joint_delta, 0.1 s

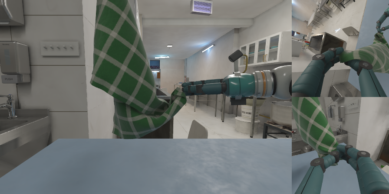R joints 52 56 -39 88 139 -32 21, 594 -114 1083, 44 89 -10, 89 -45 0, 0, tips 0 1 143, 12 0 144, -12 5 147. L joints 96 46 -26 90 65 -88 56, 578 84 1372, 75 -41 -52, -63 -20 -75, 0, tips 0 7 146, 12 -1 147, -12 -4 147. Torso joints 489. Base. Head 0 7. Camera 201 0 1109, 99 0 -12, 0 -100 0

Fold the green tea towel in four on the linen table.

R508498484504508515492500t500518488i500488493m500480489 L503501501501500499500500t500474484i500520488m500521489 B500500500 E499500
